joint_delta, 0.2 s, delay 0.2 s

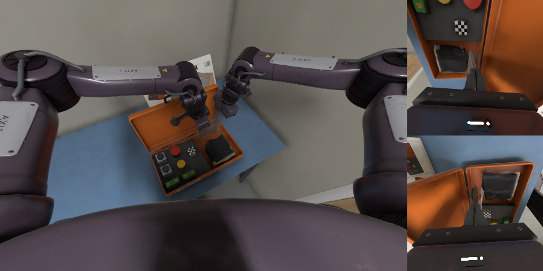R joints 94 31 -108 86 -61 10 31, 545 -90 193, 5 24 -97, -89 -43 -15, 3. L joints 93 16 -105 92 -66 -8 100, 509 -11 194, 22 -12 -97, 90 42 15, 3. Torso joints 882. Base. Head -3 58. Camera 127 -5 727, 52 -2 -85, -5 -100 0

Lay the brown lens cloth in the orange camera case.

R464491481456554485453501 L464466474443533462483501 B500500500 E500500
